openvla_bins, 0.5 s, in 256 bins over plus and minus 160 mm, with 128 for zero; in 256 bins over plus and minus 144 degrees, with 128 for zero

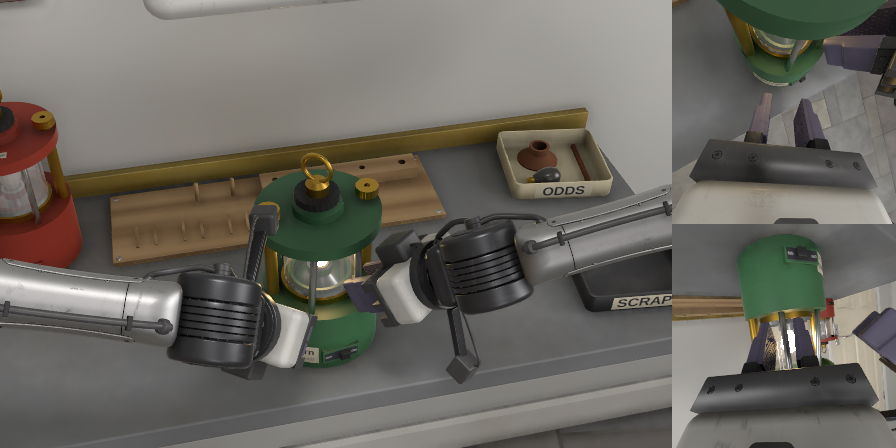R 37 67 963, -60 16 79, -63 51 -58, 24. L -54 109 911, 28 16 95, 91 26 -31, 30. Base. Camera 786, 0 -76 -65

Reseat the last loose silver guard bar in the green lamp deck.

160 133 119 127 124 123 136 135 123 134 128 125 125 81 128 128 128
